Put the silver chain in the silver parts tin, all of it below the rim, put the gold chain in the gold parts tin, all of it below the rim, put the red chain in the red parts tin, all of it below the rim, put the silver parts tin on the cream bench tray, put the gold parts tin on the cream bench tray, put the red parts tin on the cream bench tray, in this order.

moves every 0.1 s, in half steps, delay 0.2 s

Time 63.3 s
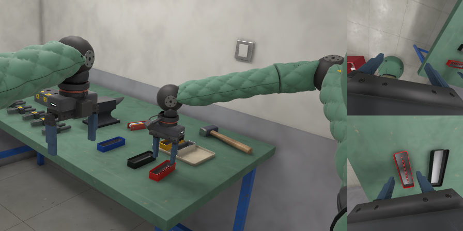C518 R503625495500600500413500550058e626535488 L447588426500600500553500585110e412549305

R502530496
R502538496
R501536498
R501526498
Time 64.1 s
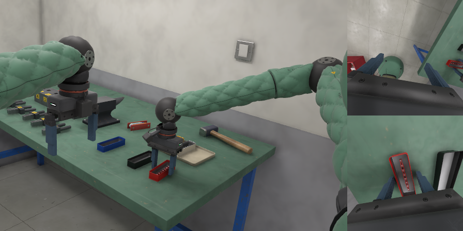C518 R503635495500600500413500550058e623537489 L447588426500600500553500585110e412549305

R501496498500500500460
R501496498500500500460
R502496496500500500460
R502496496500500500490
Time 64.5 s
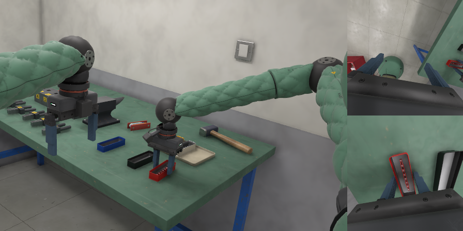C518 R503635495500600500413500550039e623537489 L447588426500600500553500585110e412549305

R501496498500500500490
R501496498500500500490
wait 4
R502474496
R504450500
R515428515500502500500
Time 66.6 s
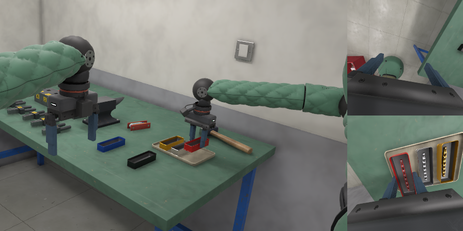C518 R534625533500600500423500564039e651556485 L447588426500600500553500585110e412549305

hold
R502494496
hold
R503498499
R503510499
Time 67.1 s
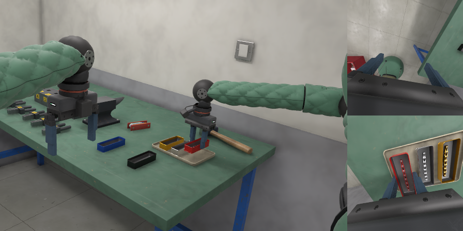C518 R534625533500600500423500564039e651557485 L447588426500600500553500585110e412549305

R502524496
R502532496
R502532496
R502520496
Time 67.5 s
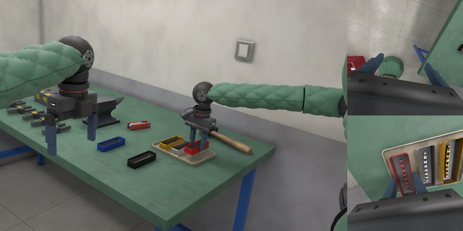C518 R534630534500600500423500564039e651557486 L447588426500600500553500585110e412549305

R502510496502500501513
hold
hold
hold
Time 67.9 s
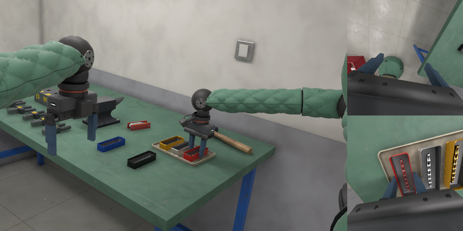C518 R534634533500600500423500564045e651557486 L447588426500600500553500585110e412549305

R501496498
hold
hold
R503478497
R502458496
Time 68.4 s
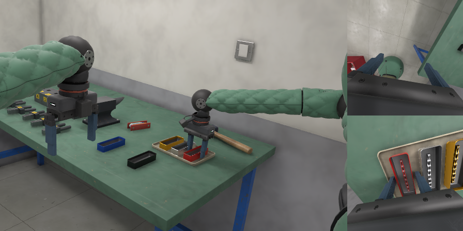C518 R534635534500600500423500564052e651557486 L447588426500600500553500585110e412549305

R502434496
R503418493
R506410485
R510410476
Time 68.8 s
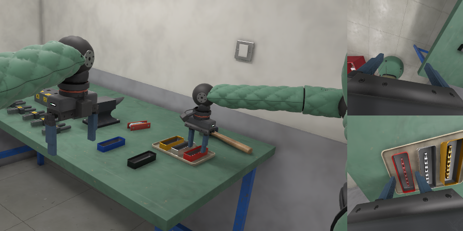C518 R534624533500600501423500564052e652556485 L447588426500600500553500585110e412549305

R515416463e508502497
R517428453
R516446457
R513462464
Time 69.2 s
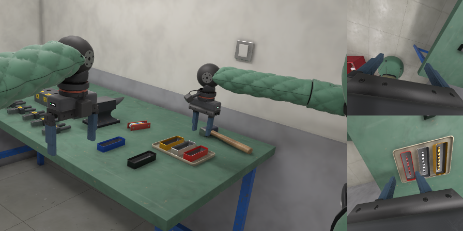C518 R537605526500600501423499564052e657559483 L447588426500600500553500585110e412549305

R509482478
R504494491498500499500
hold
hold
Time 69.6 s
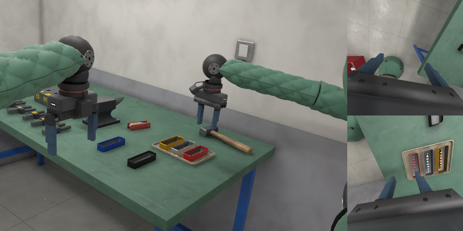C518 R539600522500600501423500564052e659561483 L447588426500600500553500585110e412549305

hold
hold
hold
hold
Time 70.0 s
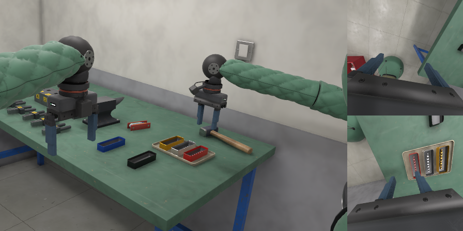C518 R539600522500600500423500564052e659561483 L447588426500600500553500585110e412549305

hold
hold
hold
hold
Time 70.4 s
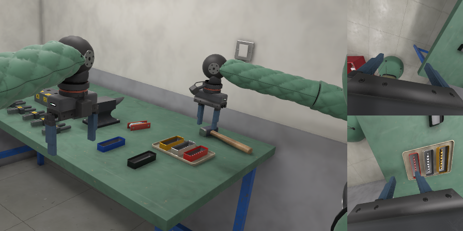C518 R539600522500600500423500564052e659561483 L447588426500600500553500585110e412549305

hold
hold
hold
hold
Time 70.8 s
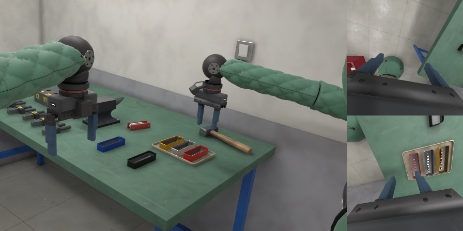C518 R539600522500600500423500564052e659561483 L447588426500600500553500585110e412549305

done
